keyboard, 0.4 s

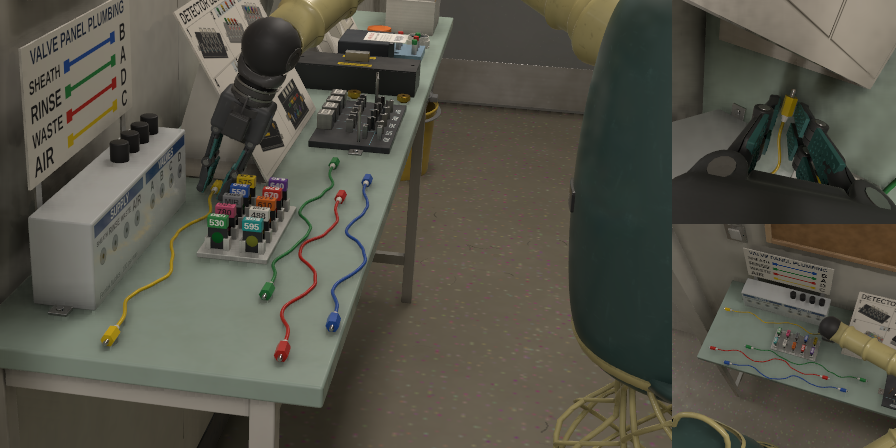R -158 604 1617, -34 94 7, 93 35 -14, 21. Camera 628, 2 38 92, 100 -4 0

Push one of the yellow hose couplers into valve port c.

> f1 s1 x21
